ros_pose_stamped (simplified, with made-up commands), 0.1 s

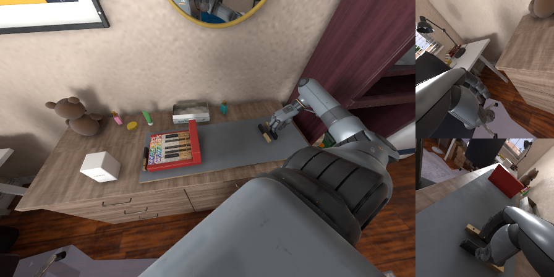R 284 -677 76, 0 0 -100, 45 89 0, 21, tips 16 28 124, 25 65 125, 6 65 125, -13 40 66. L 438 454 176, 2 -1 -100, -90 -43 -1, 23, tips 17 -27 124, 25 -67 125, 6 -67 125, -14 -68 121. Base. Head -38 52. Camera 110 -81 648, 49 -36 -79, -61 -79 -2
right_pose: {position: {x: 0.2835, y: -0.6768, z: 0.0761}, orientation: {x: 0.233, y: 0.973, z: -0.002, w: 0.002}}
right_gripper: {position: 0.0213}
right_thumb: {thumb_x: 0.0162, thumb_y: 0.0275, thumb_z: 0.1241}
right_index: {index_x: 0.0252, index_y: 0.0654, index_z: 0.1251}
right_middle: {middle_x: 0.0056, middle_y: 0.0653, middle_z: 0.1247}
right_ring: {ring_x: -0.0131, ring_y: 0.0401, ring_z: 0.0664}
left_pose: {position: {x: 0.4384, y: 0.4541, z: 0.1763}, orientation: {x: -0.846, y: 0.534, z: -0.010, w: 0.000}}
left_gripper: {position: 0.0233}
left_thumb: {thumb_x: 0.0172, thumb_y: -0.0269, thumb_z: 0.1237}
left_index: {index_x: 0.0253, index_y: -0.0668, index_z: 0.1245}
left_middle: {middle_x: 0.0056, middle_y: -0.0667, middle_z: 0.1246}
left_ring: {ring_x: -0.0144, ring_y: -0.0676, ring_z: 0.1211}
base: {forward: 0.0000, left: 0.0000, turn_left: 0.000}
head: {pan: -0.655, tilt: 0.902}

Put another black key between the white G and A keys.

right_pose: {position: {x: 0.2822, y: -0.6773, z: 0.0622}, orientation: {x: 0.234, y: 0.972, z: -0.002, w: 0.003}}
right_gripper: {position: 0.0210}
right_thumb: {thumb_x: 0.0163, thumb_y: 0.0275, thumb_z: 0.1241}
right_index: {index_x: 0.0249, index_y: 0.0655, index_z: 0.1251}
right_middle: {middle_x: 0.0056, middle_y: 0.0654, middle_z: 0.1247}
right_ring: {ring_x: -0.0133, ring_y: 0.0402, ring_z: 0.0656}
left_pose: {position: {x: 0.4386, y: 0.4540, z: 0.1764}, orientation: {x: -0.846, y: 0.534, z: -0.011, w: 0.000}}
left_gripper: {position: 0.0235}
left_thumb: {thumb_x: 0.0172, thumb_y: -0.0266, thumb_z: 0.1237}
left_index: {index_x: 0.0254, index_y: -0.0665, index_z: 0.1249}
left_middle: {middle_x: 0.0056, middle_y: -0.0668, middle_z: 0.1247}
left_ring: {ring_x: -0.0149, ring_y: -0.0680, ring_z: 0.1212}
base: {forward: 0.0000, left: 0.0002, turn_left: 0.000}
